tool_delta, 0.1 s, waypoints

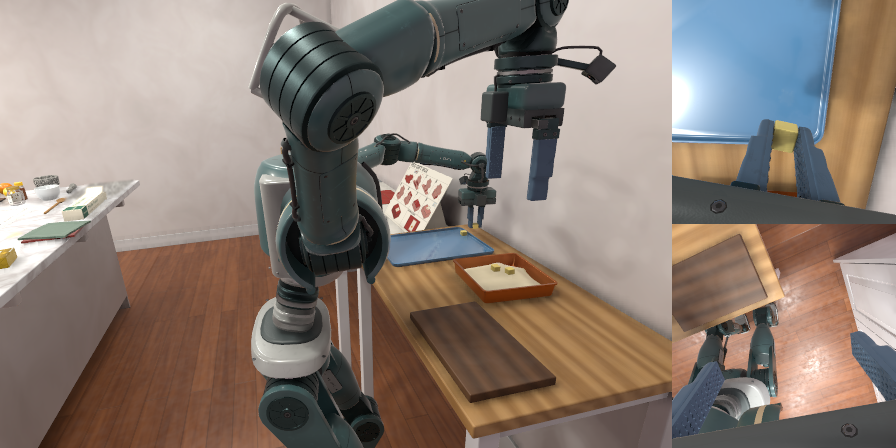R 231 131 515, 0 100 0, 5 0 -100, 110. L 446 466 1250, 0 100 1, 100 0 0, 19. Base. Camera 563, -2 33 94, 100 5 0

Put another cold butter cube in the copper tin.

R500500500 L416500502500500500499 B500500500
